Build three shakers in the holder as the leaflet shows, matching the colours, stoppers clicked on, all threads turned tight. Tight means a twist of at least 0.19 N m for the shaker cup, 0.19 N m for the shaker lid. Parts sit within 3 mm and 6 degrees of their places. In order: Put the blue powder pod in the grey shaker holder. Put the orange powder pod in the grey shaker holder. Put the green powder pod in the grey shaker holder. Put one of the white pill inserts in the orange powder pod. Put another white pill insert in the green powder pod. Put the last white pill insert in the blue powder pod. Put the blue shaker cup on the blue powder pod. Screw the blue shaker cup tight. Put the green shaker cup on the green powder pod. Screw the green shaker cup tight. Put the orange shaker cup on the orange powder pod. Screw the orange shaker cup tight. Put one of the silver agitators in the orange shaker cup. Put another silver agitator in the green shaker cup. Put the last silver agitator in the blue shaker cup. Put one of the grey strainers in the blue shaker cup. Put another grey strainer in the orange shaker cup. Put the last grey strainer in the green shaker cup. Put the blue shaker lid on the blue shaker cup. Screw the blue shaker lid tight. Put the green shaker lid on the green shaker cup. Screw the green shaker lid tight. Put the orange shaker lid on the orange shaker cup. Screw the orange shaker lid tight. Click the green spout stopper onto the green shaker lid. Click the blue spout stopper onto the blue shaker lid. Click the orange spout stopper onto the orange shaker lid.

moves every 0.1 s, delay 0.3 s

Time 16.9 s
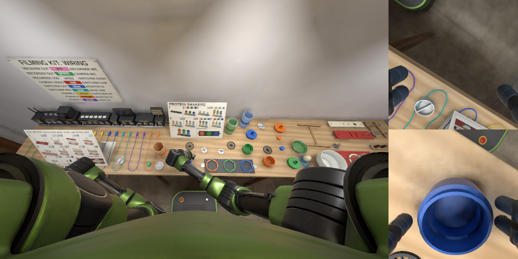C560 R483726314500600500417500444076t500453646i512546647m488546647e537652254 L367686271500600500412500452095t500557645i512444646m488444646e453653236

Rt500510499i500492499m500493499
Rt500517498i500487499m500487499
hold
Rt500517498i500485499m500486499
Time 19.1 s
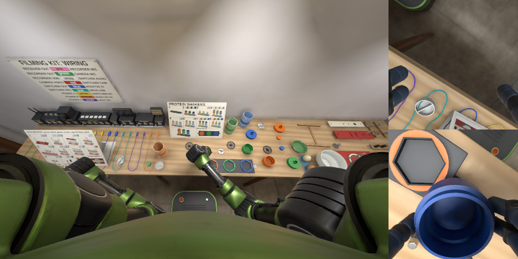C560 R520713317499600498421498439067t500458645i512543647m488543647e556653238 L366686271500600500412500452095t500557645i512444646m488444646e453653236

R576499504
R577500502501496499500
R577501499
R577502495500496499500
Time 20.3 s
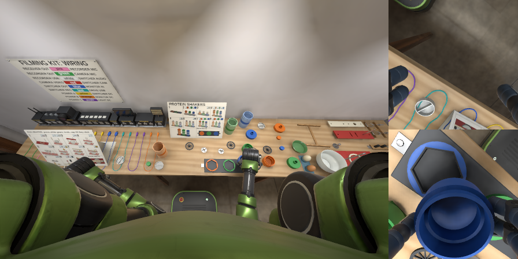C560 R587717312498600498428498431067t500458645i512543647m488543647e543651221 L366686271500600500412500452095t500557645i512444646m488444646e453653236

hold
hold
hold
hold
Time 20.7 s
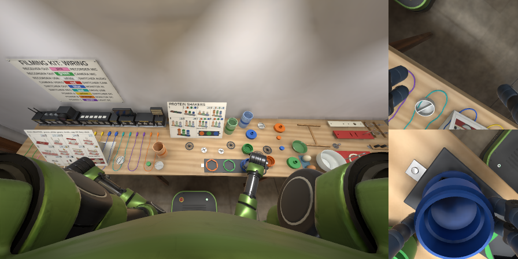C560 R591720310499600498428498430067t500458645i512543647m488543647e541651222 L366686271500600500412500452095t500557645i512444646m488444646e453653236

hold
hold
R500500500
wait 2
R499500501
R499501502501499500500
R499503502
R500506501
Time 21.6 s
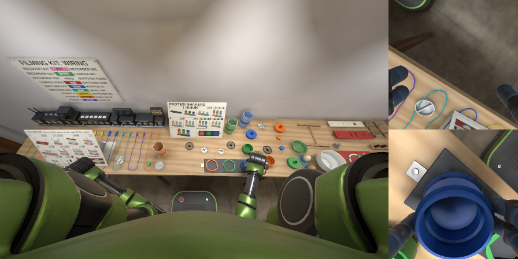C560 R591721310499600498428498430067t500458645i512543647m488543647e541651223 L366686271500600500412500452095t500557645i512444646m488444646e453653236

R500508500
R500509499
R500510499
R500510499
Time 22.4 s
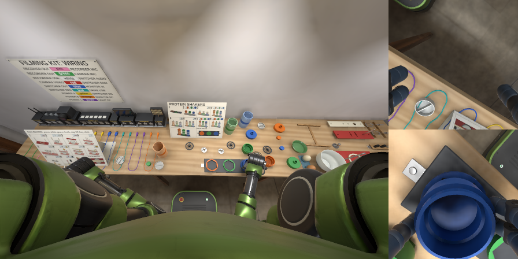C560 R591725311499600499429499430067t500459645i512544647m488543647e542651224 L366686271500600500412500452095t500557645i512444646m488444646e453653237

hold
hold
Rt500508500i500492500m500493500
R500500500t500501500i500500501m500500501
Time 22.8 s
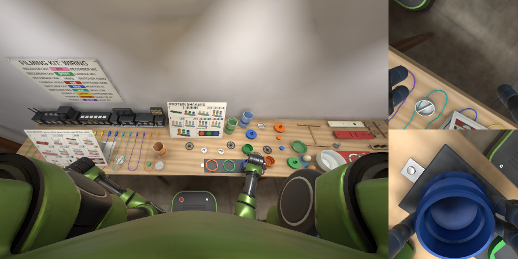C560 R591726311499600499429498430067t500459645i512544647m488543647e542651224 L366686271500600500412500452095t500557645i512444646m488444646e453653236

R500499500t500499500i500502500m500502500
R500497500t500498500i500503500m500503500
R500489499t500496500i500503500m500503500
R501480499t500490500i500507500m500507500
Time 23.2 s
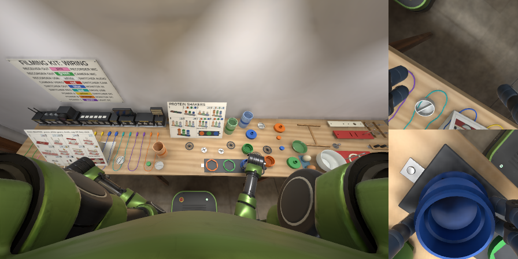C560 R591726311499600499429498430070t500458645i512545647m488544647e542651224 L366686271500600500412500452095t500557645i512444646m488444646e453653236

R502472498t500490500
R507468497500502500500t500493500i500504499
R521469494500506500500
R538474490500511500500t500496500i500504499m500504499
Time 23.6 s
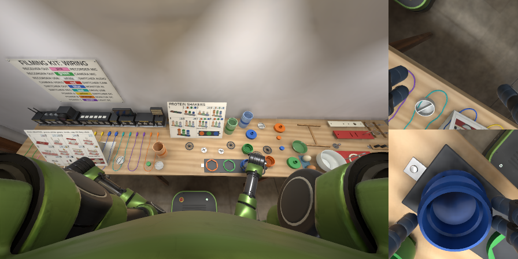C560 R591721311499600499429499430084t500449645i512551647m488550647e541651223 L366686271500600500412500452095t500557645i512444646m488444646e453653236

R554482487500515500500t500496500i500504500m500504500
R563490485500518500500
R567497483500519499500m500502500
R568501483500519499500
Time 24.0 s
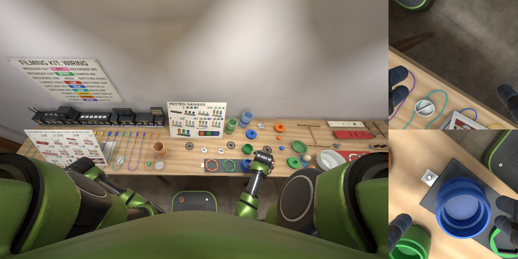C560 R600713309499600499423499436093t500444645i512555646m488554647e540651226 L366686271500600500412500452095t500557645i512444646m488444646e453653236

R568505482500519499500
R566507483500519499500
R556511485500516499500
R543513488500513499500
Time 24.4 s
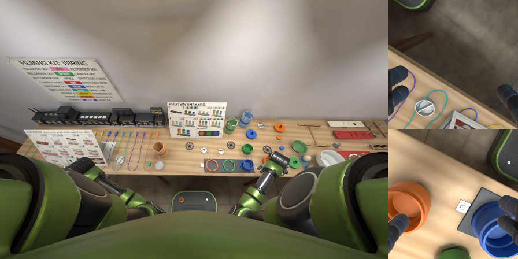C560 R623712303499600500411499455096t500443645i512556646m488556647e543653236 L366686271500600500412500452095t500557645i512444646m488444646e453653236

R526511492
hold
R505502498
hold
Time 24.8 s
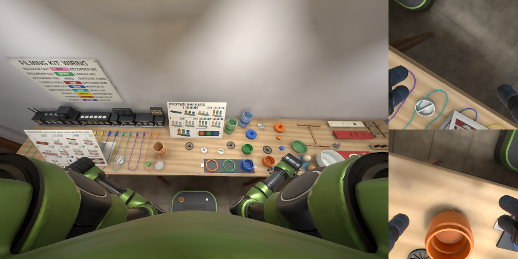C560 R635716300499600500406499467096t500443645i512556646m488556647e550654243 L366686271500600500412500452095t500557645i512444646m488444646e452653236

hold
hold
R495502513
R490506527500501499500
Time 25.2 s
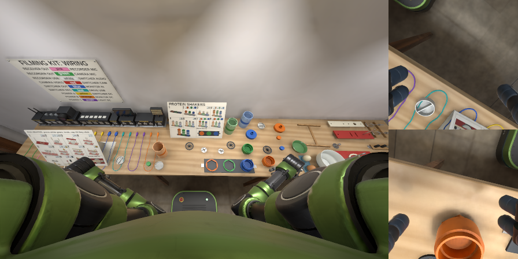C560 R637716300499600500405499468096t500443645i512556646m488556647e551654243 L366686271500600500412500452095t500557645i512444646m488444646e453653236

R485511543
R483515549
R486522541
R491526528t500505500i500495500m500496500
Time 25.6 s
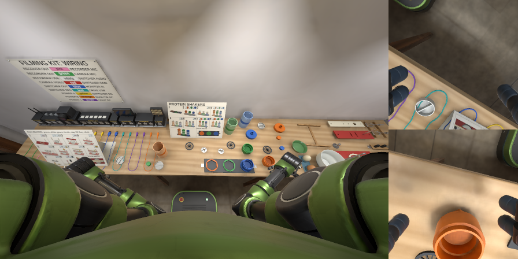C560 R634719308500600500405500469096t500443645i512556646m488556647e553654245 L366686271500600500412500452095t500557645i512444646m488444646e453653236

R495522514t500513500i500488500m500488500
R498514505i500488500m500488500
Rt500512500i500488500m500488500
Rt500501500i500499500m500499500
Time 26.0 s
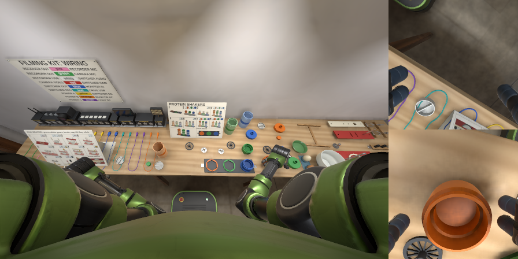C560 R631725317500600500405500469087t500448645i512552646m488552647e557653249 L366686271500600500412500452095t500557645i512444646m488444646e453653236

Rt500505500i500496500m500496500
Rt500511499i500492500m500492500
Rt500517498i500487499m500487499
hold
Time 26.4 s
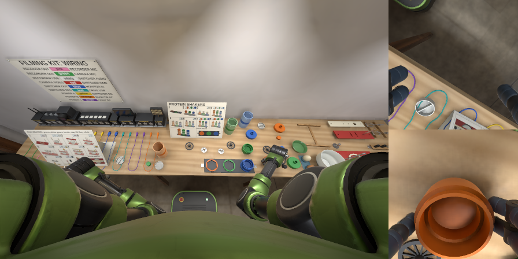C560 R631727317500600500405500469068t500458645i512543647m488543647e557653250 L366686271500600500412500452095t500557645i512444646m488444646e453653236

R500498499t500517498i500485499m500487499
R499489499
R498478499m500486499
R493464499
R486453498
R472448497500501500500
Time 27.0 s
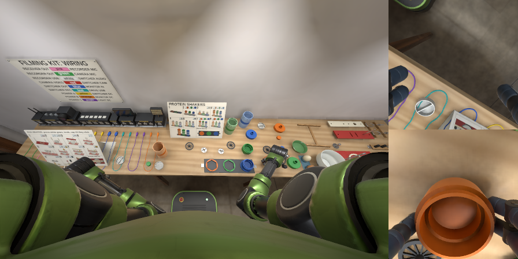C560 R631725317500600500405500469067t500459645i512543647m488542647e556653249 L366686271500600500412500452095t500557645i512444646m488444646e453653236

R459450496500502500500
R446459495500503500500
R437469495500504500500
R431481494500504500500
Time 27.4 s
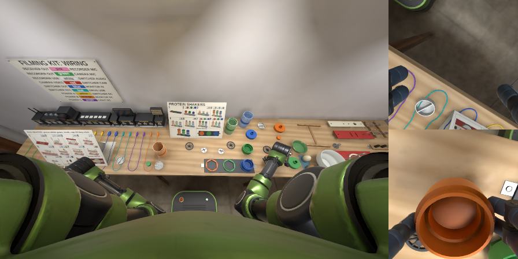C560 R624710317501600500405501470067t500459645i512543647m488542647e552654244 L366686271500600500412500452095t500557645i512444646m488444646e452653236

R429489494499504501500
R428497494499504501500
R428502495500504501500
R427507494500504501500
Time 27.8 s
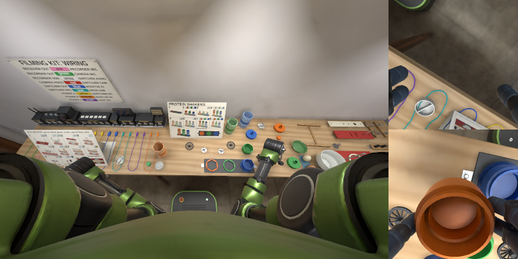C560 R607702316501600501404502473067t500459645i512543647m488542647e547653234 L366686271500600500412500452095t500557645i512444646m488444646e453653236

R427510494500504501500
R428512494500504501500
R428514494500504501500
R428515495500504501500
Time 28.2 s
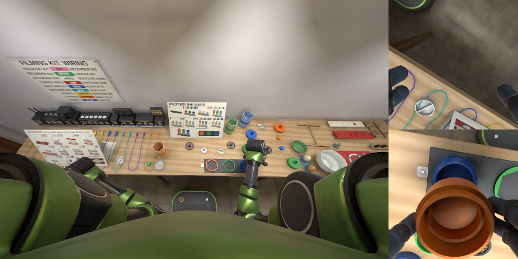C560 R585703315501600500403501477067t500459645i512543647m488542647e548652226 L366686271500600500412500452095t500557645i512444646m488444646e453653236

R428516495500504501500
R428517495500504501500
R429518495500504501500
R430521495500504501500
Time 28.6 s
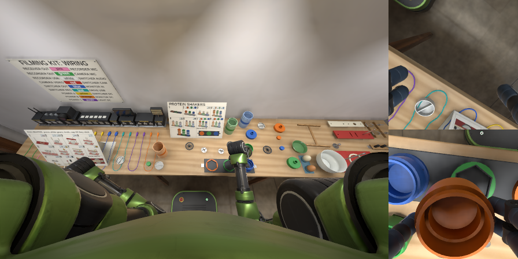C560 R562707313501600500402501481067t500459645i512543647m488542647e555652224 L366686271500600500412500452095t500557645i512444646m488444646e453653236

R434524495500504501500
R448526495
R463526496499502501500
R480520497
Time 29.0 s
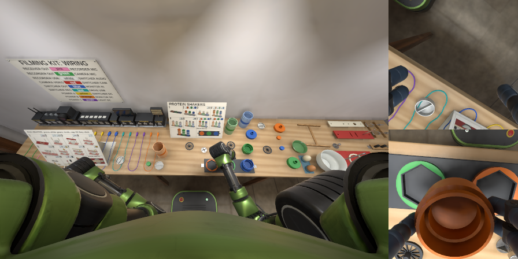C560 R540712312501600501401501486067t500459645i512543647m488542647e558653231 L366686271500600500412500452095t500557645i512444646m488444646e453653236

hold
R497504499
R499501499
hold
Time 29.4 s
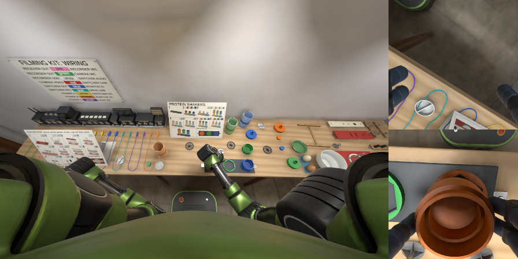C560 R529720311501600500401501488067t500459645i512543647m488542647e557653236 L366686271500600500412500452095t500557645i512444646m488444646e453653236

hold
R501500500501500501500
R501501501
R502503501
R501505500
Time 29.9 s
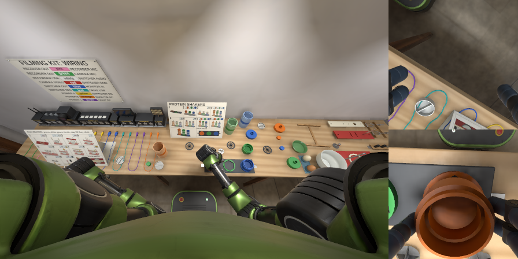C560 R528721311500600500401500488067t500459645i512543647m488542647e556653236 L366686271500600500412500452095t500557645i512444646m488444646e453653236

R501508500
R500509499
R500510499
R501510499
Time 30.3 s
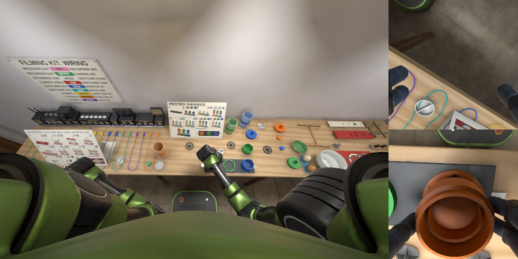C560 R529722311500600501401500488067t500459645i512543647m488542647e556653236 L366686271500600500412500452095t500557645i512444646m488444646e453653236

R501507499
R501504499
hold
hold
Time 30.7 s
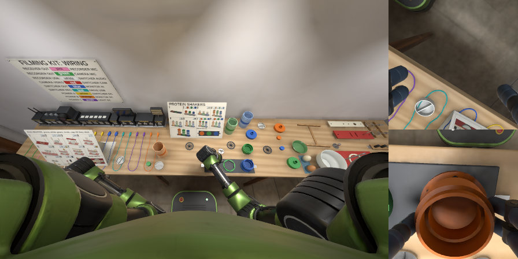C560 R529725311500600501401500488067t500459645i512543647m488542647e556653237 L366686271500600500412500452095t500557645i512444646m488444646e453653236

Rt500512499i500489499m500490499
R500500499t500504500i500496500m500497500
Rt500499500i500501500m500501500
R501497499t500498500i500502500m500502500
R501488499t500497500i500503500m500503500
R502478499t500496500i500504500m500504500
R505469500500501500500t500489500i500510500m500509500
R512466501500502500500t500491500i500507500m500507500
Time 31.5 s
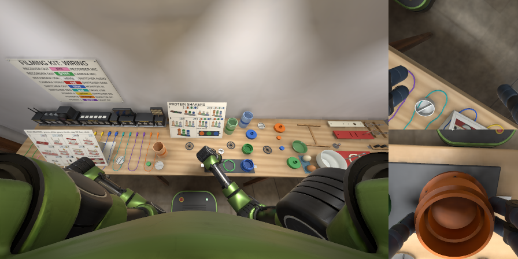C560 R529725311500600501401500488071t500456645i512545647m488544647e556653237 L366686271500600500412500452095t500557645i512444646m488444646e453653236

R529468504500505500500t500495500i500504500
R548474507500508500500t500497500i500503500m500504500
R563481510500511500500t500496500i500503500m500504500
R571488511500512500500
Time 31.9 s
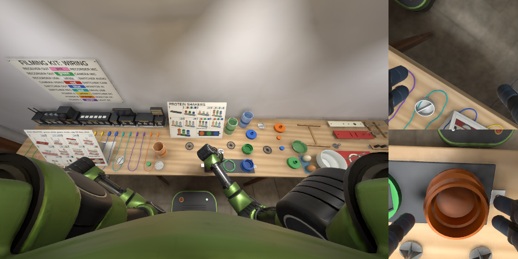C560 R532715312500600501401500490088t500447645i512553647m488552647e557653235 L366686271500600500412500452095t500557645i512444646m488444646e453653236

R575493511500513499500
R576496512500513499500
R576499512500513499500
R576501512500513499500
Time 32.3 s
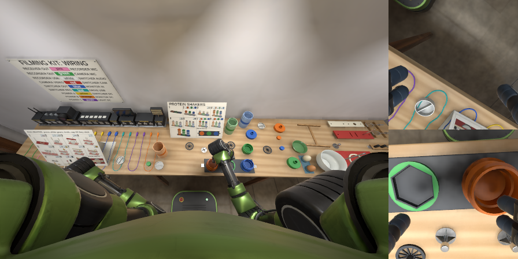C560 R549710315499600500400499500094t500443645i512555647m488555647e555653232 L366686271500600500412500452095t500557645i512444646m488444646e453653236

R576505512500513499500
R573509512500512498500
R562515509500510498500
R547519507500508498500
